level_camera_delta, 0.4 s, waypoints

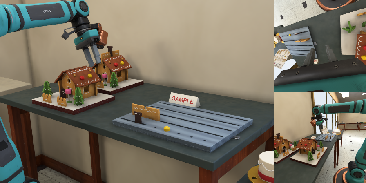R -186 267 1442, 29 92 -25, -70 38 60, 36. Camera 474, -1 27 96, 100 4 0

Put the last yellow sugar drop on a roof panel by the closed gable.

R618522371515501518500
